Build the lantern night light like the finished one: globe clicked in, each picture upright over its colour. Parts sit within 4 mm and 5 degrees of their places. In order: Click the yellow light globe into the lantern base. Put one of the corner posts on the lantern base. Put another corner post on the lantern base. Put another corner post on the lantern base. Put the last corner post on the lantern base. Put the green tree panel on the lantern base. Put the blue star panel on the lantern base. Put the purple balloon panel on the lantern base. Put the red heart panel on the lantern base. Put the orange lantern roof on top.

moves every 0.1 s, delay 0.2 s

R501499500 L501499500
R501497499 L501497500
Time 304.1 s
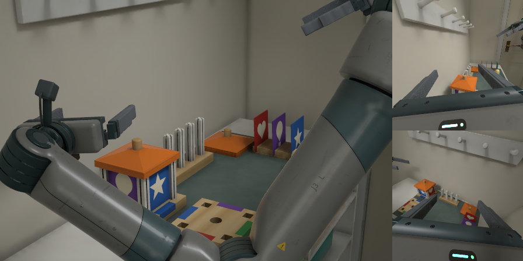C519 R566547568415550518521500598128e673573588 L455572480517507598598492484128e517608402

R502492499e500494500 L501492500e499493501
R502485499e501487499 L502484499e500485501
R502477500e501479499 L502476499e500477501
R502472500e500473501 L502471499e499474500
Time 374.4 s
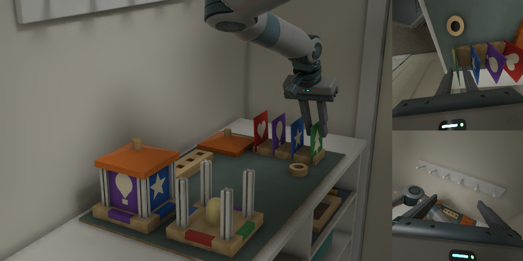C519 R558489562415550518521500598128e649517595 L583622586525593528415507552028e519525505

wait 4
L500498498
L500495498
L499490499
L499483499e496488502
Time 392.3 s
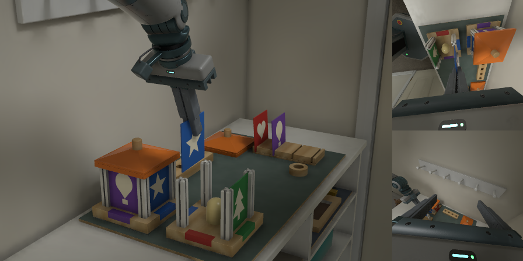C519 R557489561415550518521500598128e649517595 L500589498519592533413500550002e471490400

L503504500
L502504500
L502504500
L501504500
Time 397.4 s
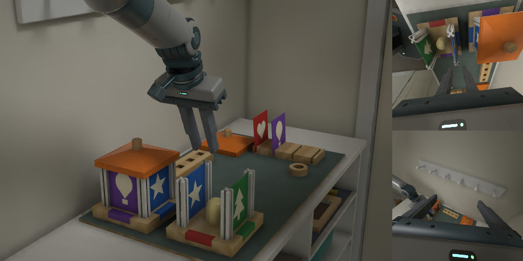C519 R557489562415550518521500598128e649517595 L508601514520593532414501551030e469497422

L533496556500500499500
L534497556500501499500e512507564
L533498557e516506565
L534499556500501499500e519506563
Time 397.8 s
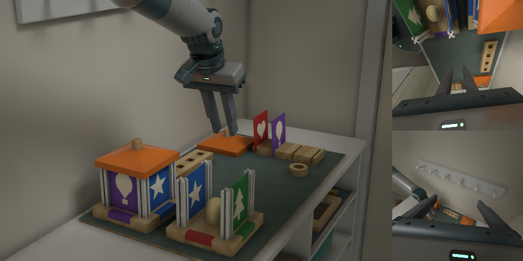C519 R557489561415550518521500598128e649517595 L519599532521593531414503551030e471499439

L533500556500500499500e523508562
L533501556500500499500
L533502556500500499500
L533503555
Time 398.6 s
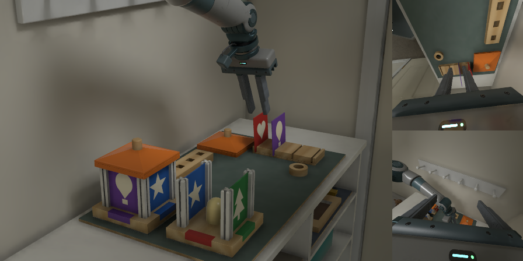C519 R558489562415550518521500598128e649517595 L543601574525592529415506552030e488505482

L528515545e544520538
L521516534e538519530
L514515521
L507512510
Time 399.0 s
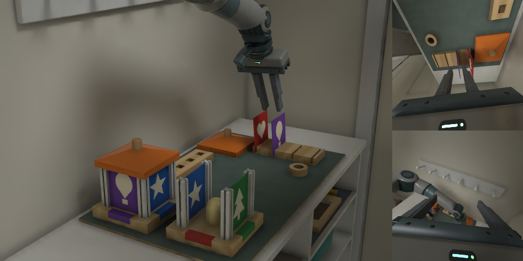C519 R558489562415550518521500598128e649517595 L554606592525592528415507553030e504511499

L502507503501499500500
L500503500
hold
hold
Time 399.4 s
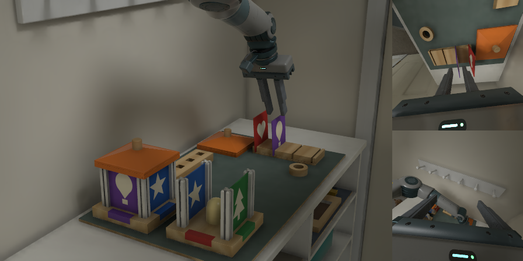C519 R558489562415550518521500598128e649517595 L557610597525592529415507552030e511515504

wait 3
L499499497
L498499497
hold
hold
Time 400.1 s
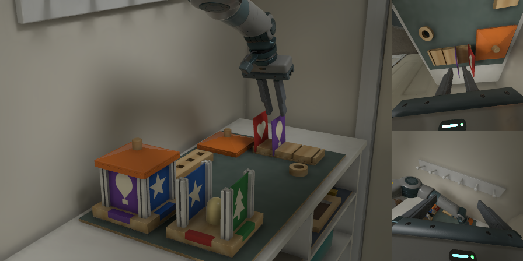C519 R558489562415550518521500598128e649517595 L556611596525592529415507552030e511515503

hold
L503504500
L505511503
L507519505
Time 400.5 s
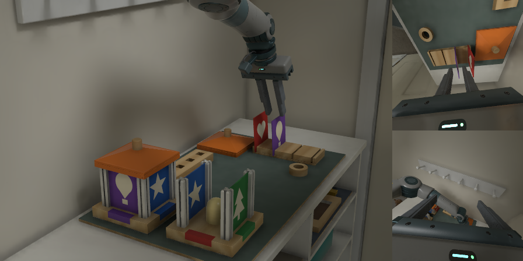C519 R558489562415550518521500598128e649517595 L556611597525592529415507552030e511516503

L508523507500500499500
L508522506
L506518505
L503510502
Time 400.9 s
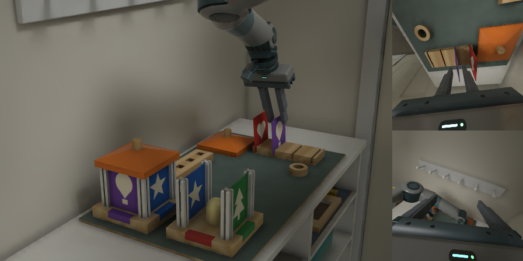C519 R558489562415550518521500598128e649517595 L558618599526592529415508552030e515520505

L501505500
hold
hold
hold
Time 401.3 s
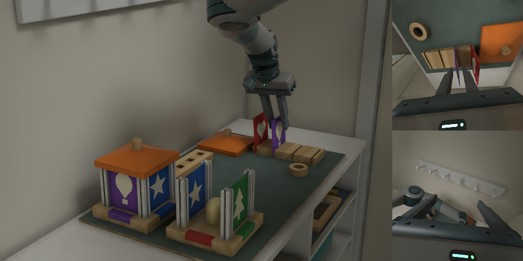C519 R558489562415550518521500598128e649517595 L560622600526592529415508552030e519525506

L501499499500500500470
hold
hold
L500498498
hold
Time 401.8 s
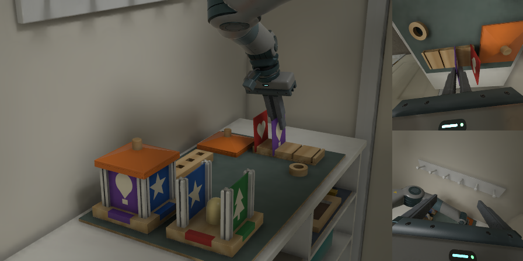C519 R558489562415550518521500598128e649517595 L560622600526592529415508552002e520525506

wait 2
L500497498
L500494499
L499490499
L499484499e496489501
L498477498e492484501
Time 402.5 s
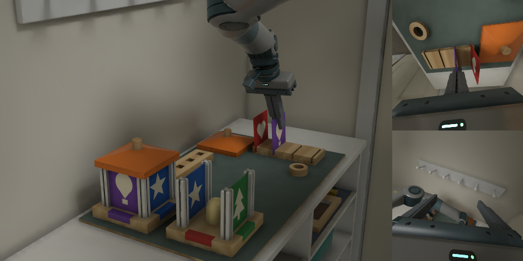C519 R558489562415550518521500598128e649517595 L560622600526592529415508552002e519524506

L495469492501498501500
L491461483500493501500
L487458473500488500500
L483461467500483500500
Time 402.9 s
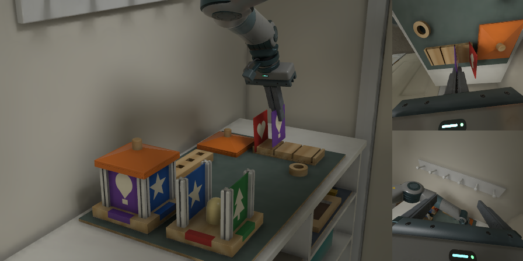C519 R558489562415550518521500598128e649517595 L559614600525592529414507551002e515518506

L482466462500480500500
L482471460500479500500e469472476
L481474459500479500500
L480477458499478501500
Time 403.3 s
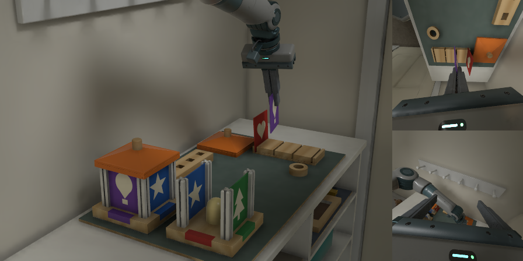C519 R558489562415550518521500598128e649517595 L553601589518592534406506534002e501506498

L480478457499478501500
L481479456500478501500
L480481455500478501500
L480483454499478501500e482492474
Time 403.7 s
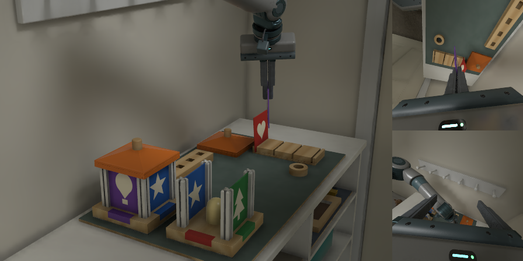C519 R558489562415550518521500598128e649517595 L545591573506592538400505504002e489497485

L480483454499478501500
L480484454499479501500
L480486454499479501500
L480487453499478501500
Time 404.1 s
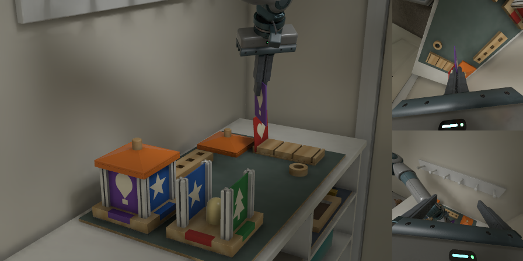C519 R558489562415550518521500598128e649517595 L538584556494592538403504476002e482495474

L480489452499478501500e488499474
L480490451499478501500e488498473
L480491451499478501500e490499474
L480493451499478501500e490500473
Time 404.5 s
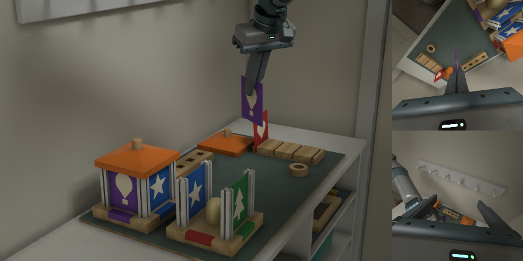C519 R558489562415550518521500598128e649517595 L531580541485592535411503454002e478495466

L480496451499478501500e492502474
L480499450498478501500
L481504450498479501500
L481510450499481501500
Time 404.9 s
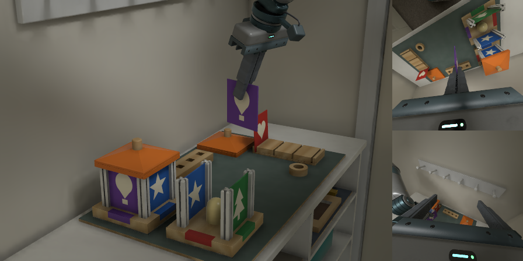C519 R558489562415550518521500598128e649517595 L523578523475592529428502431002e474495456

L484518457499485501500
L490524470499491500500e498516478
L495523484499496500500e501512491
L499516495
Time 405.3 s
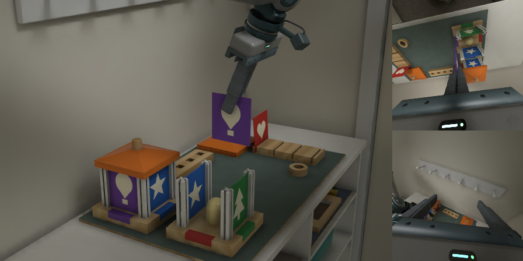C519 R558489561415550518521500598128e649517595 L516581506468592521447501416002e471499443

L501508499
hold
hold
L501499499
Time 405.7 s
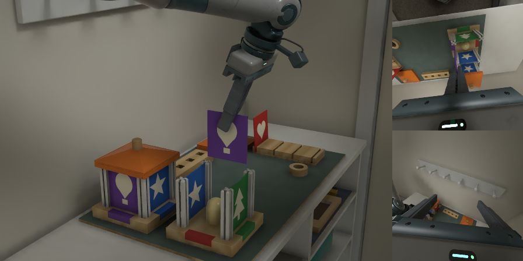C519 R557489562415550518521500598128e649517595 L514588502467593519450500414002e471503441

hold
hold
hold
hold
